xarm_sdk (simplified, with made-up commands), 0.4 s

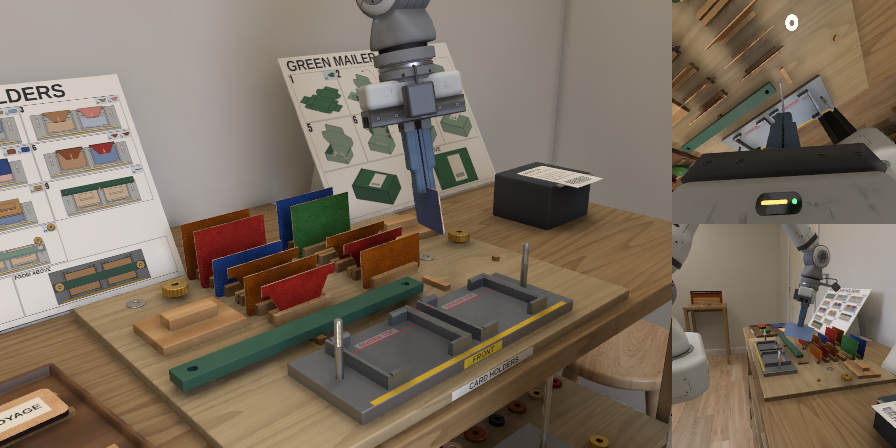R 490 -12 977, -22 3 -98, -65 -75 12, 0. Base. Camera 101 644 1191, 59 -74 -33, -79 -62 -2
arm.set_servo_cartesian([490.3, -12.1, 976.8, 172.9, 10.7, -42.1])
arm.set_gripper_position(3)
base.move(0.0, 0.0, 0.0)

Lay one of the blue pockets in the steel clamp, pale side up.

arm.set_servo_cartesian([432.7, 1.5, 946.6, 148.5, 10.0, -85.5])
arm.set_gripper_position(2)
